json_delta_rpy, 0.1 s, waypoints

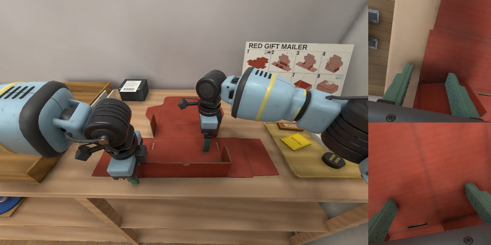R 583 -71 865, 0 0 -100, 100 -1 0, 100. L 436 142 872, 9 0 -100, 100 2 9, 49. Base. Head 1 41. Camera 217 1 1257, 75 1 -66, 1 -100 0

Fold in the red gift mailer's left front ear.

{"right": {"position": {"x": -1.0, "y": 0.1, "z": -8.8}, "rotation": {"roll": -0.1, "pitch": -0.5, "yaw": 0.0}, "grip": 0.91}, "left": {"position": {"x": -8.9, "y": -56.4, "z": 1.1}, "rotation": {"roll": -0.5, "pitch": 5.0, "yaw": -0.2}, "grip": 0.46}, "base": {"forward": -0.1, "left": -0.1, "turn_left": 0.0}, "head": {"pan": -0.2, "tilt": -0.5}}
